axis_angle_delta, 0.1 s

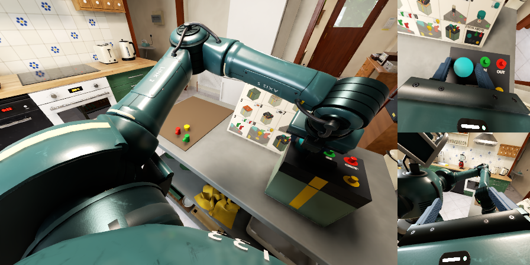R 332 -126 424, -36 93 -7, 86 36 36, 110. L 496 60 197, 60 5 -80, 8 -100 0, 56. Base. Head 48 39. Camera 87 64 455, 52 58 -63, 74 -67 0

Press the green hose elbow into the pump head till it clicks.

right position: 0.0 0.0 0.0
left rotation: -0.16 0.86 -0.48 0.2
base: 0.0 0.0 0.0
